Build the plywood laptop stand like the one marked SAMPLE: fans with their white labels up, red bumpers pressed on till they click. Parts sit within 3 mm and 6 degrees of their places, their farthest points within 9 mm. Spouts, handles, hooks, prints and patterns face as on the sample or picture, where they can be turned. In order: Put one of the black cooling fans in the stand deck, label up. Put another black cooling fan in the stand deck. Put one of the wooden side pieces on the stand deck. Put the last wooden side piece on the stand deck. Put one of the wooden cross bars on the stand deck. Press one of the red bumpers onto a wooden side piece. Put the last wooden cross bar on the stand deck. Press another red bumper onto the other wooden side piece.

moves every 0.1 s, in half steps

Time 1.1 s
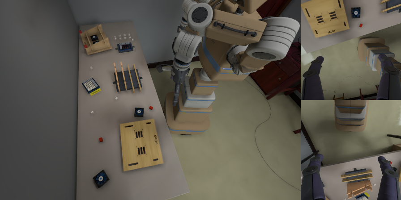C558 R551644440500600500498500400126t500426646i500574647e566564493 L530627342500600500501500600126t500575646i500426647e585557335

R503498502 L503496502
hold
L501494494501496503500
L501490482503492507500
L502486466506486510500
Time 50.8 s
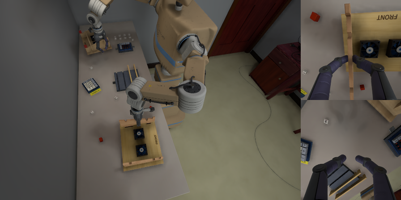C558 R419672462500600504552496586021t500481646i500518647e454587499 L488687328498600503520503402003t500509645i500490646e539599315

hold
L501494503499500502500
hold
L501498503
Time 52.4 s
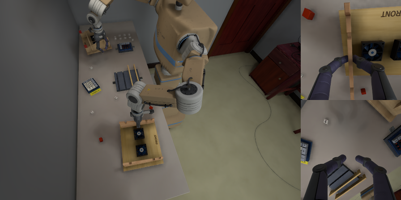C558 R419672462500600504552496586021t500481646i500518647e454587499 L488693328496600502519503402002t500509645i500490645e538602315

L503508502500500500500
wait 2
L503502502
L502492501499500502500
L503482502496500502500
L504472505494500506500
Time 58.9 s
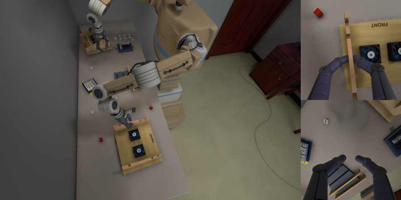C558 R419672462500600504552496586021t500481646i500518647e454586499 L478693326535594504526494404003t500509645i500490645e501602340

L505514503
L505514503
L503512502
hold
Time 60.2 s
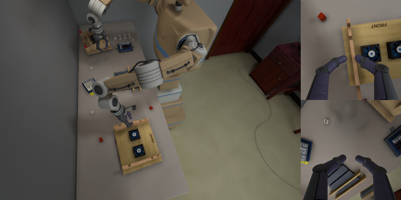C558 R419672461500600504552496586021t500481646i500518647e454586499 L478688328533594504523496403018t500518646i500483646e503598338

L497462575509534508500
L495476586511536509500e506470506
L494486592513538510500
L494490592513538510500
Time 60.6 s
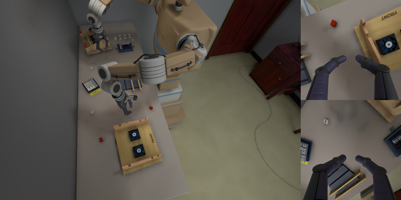C558 R419672462500600504552496586021t500481646i500518647e454587499 L476683347527596503494505400021t500519645i500482646e506591337

L494492592511538509500
L494494592510540511500
L494496592510540511500
L495498590508538510500
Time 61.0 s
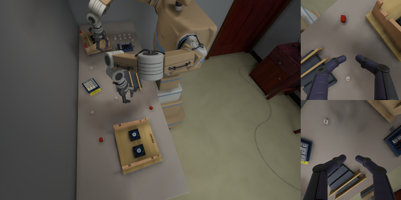C558 R419672462500600504552496586021t500481646i500518647e454587499 L475682365521598502466509406021t500519645i500482646e504590340

L494498592508538510500
L494500592508538510500e472496539
L493500589506538510500e471494545
L494502592506540510500e469496552
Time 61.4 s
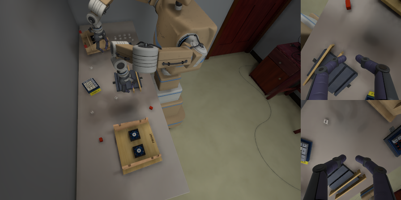C558 R419672462500600504552496586021t500481646i500518647e454586499 L473683383515599501441510419021t500519645i500482646e499588348

L494504592506540510500
L493506589506540510500
L493506589504540509500
L493508589504540509500
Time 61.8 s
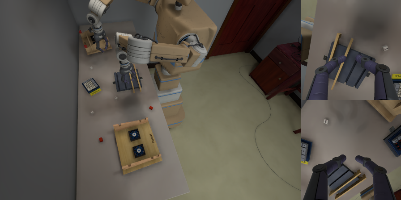C558 R419672462500600504552496586021t500481646i500518647e454586499 L471684401509600500421507440021t500519645i500482646e493589360

L493510589504540509500
L494514587503540511500
L494520587501540510500
L495526579501538510500e485514572
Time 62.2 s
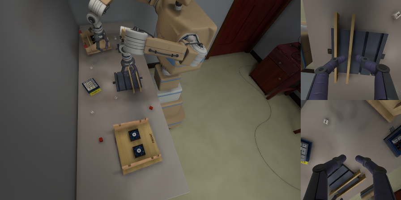C558 R419672462500600504552496586021t500481646i500518647e454586499 L469688417503600500408503461021t500519645i500482646e488591374

L497534552500528507500e489518554
L500534523500514504500
L502522504
L502506501502502501500
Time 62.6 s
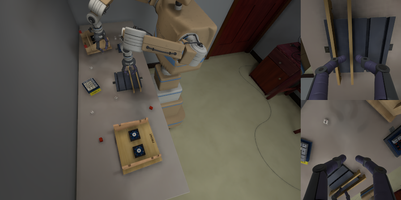C558 R419672462500600504552496586021t500481646i500518647e454586499 L468694424500600500403500474021t500519645i500482646e486594383

L503498499
hold
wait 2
L502498497
L503498495
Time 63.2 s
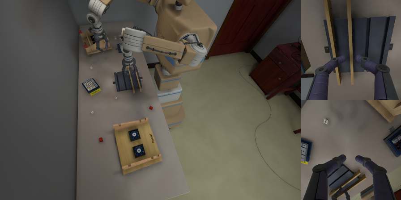C558 R419672462500600504552496586021t500481646i500518647e454586499 L469694424500600500403500474021t500519645i500482646e486594382

hold
hold
hold
L503512499
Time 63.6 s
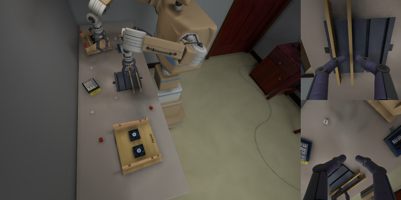C558 R419672462500600504552496586021t500481646i500518647e454586499 L469694424500600500403500474021t500519645i500482646e486594382

L503526499
L503534499
L501532498
L501526498
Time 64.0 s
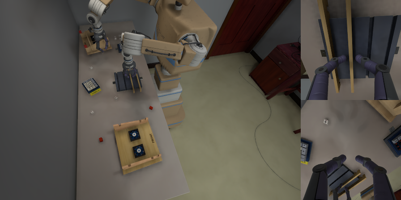C558 R419672462500600504552496586021t500481646i500518647e454586499 L469701423500600500403500474021t500519645i500482646e485599382

L503518499
L503508502
hold
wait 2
Lt500496500i500504500
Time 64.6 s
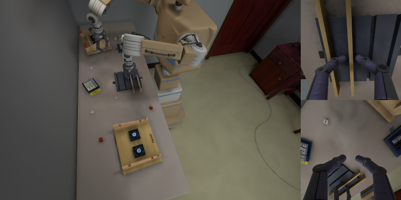C558 R419672462500600504552496586021t500481646i500518647e454586499 L469703424500600500403500474021t500519645i500482646e485601383

hold
Li500505500
Lt500496500i500505500
Li500505500
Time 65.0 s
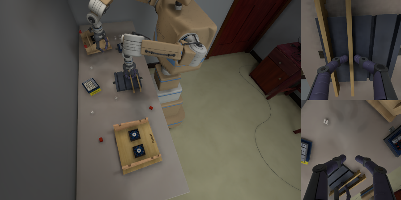C558 R419672462500600504552496586021t500481646i500518647e454586499 L469703424500600500403500474012t500515645i500487646e485601383

Lt500496501i500505500
Lt500496501i500505500
Lt500498499i500505498
Lt500490494i500517491
Lt500482490i500528484
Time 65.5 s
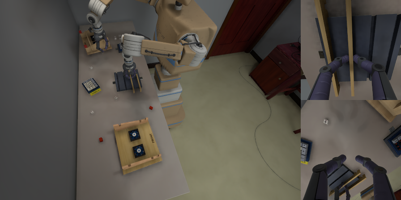C558 R419672462500600504552496586021t500481646i500518647e454586499 L469703424500600500403500474005t500512646i500491646e485601383

L503494499t500479489i500530482
L503484499
L501466494500498500500
L505442484500496500500t500480489
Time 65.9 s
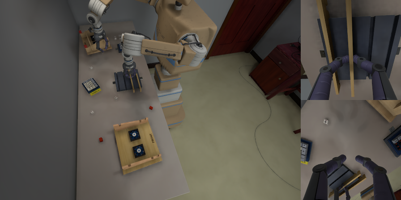C558 R419672462500600504552496586021t500481646i500518647e454586499 L469701423500600500403500474003t500511645i500491646e485599382

L507428465500494500500
L511428439500492500500
L513436419500490500500e529450424
L516442407500488500500e536454419
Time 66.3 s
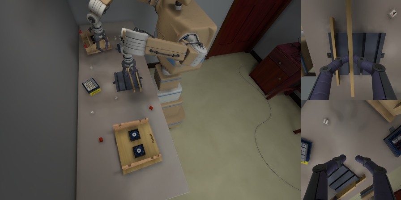C558 R419672462500600504552496586021t500481646i500518647e454586499 L470688415500600500405500470003t500511645i500491646e490589370

L516450407498488499500
L517454405498488499500
L518454404498490499500
L516456403500490500500
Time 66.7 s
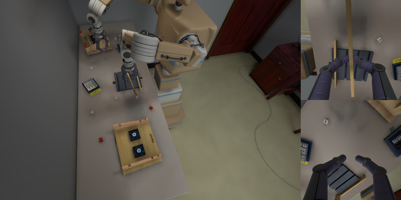C558 R419672462500600504552496586021t500481646i500518647e454586499 L473677393499600500408499461003t500511645i500491646e499581352

L514464418500490500500
L512474437498492499500
L507484465498496499500
hold
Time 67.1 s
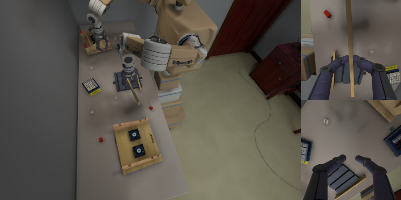C558 R419672462500600504552496586021t500481646i500518647e454586499 L475672379500600500410500456003t500511645i500491646e508579342

hold
hold
hold
hold
L501496503
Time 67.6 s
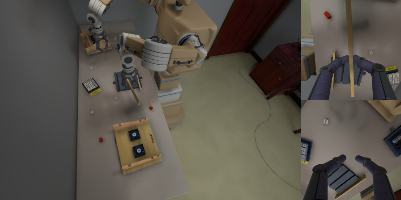C558 R419672462500600504552496586021t500481646i500518647e454586499 L475672379500600500410500456003t500511645i500491646e508579342

L500496504
hold
L502498504
hold
hold
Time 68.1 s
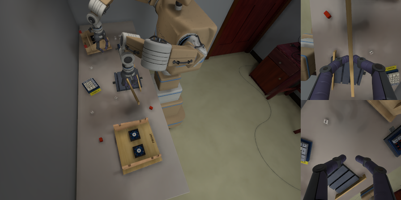C558 R419672462500600504552496586021t500481646i500518647e454586499 L475672379500600500410500456003t500511645i500491646e508579342

B499505496
B496515490
B494527482
B492537476
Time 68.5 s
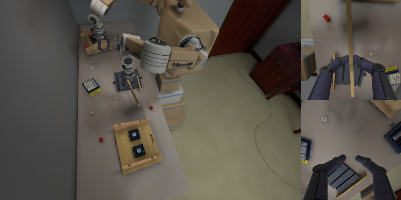C558 R423672460500600504555497584021t500481646i500518647e458586497 L476672376500600500409500459003t500511645i500491646e508579338

B490546470
B488554465
B487558462
B486562460
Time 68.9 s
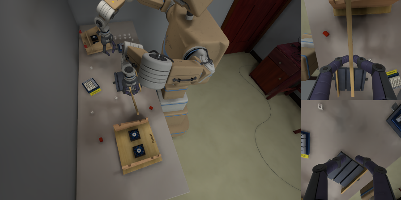C558 R434672451500600504563496578021t500481646i500518647e472586486 L479672362500600500405500469003t500511645i500491646e507579323

B487563460
B487562460
B488558462
B488553466
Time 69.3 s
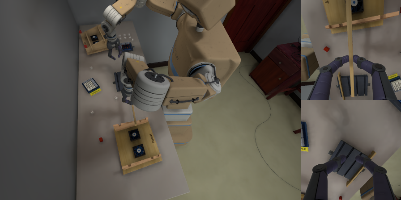C558 R446672441501600504571496570021t500481646i500518647e488587470 L480672347500600500402500480003t500511645i500491646e503579306

B490545472
B492536477
B494525483
B497513491
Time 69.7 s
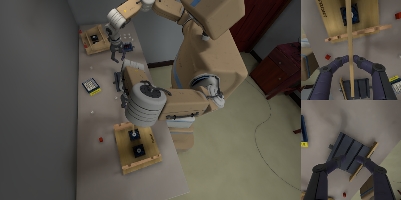C558 R452672434501600504575496566021t500481646i500518647e496587461 L480672339500600500401500485003t500511645i500491646e500579295

hold
hold
hold
hold
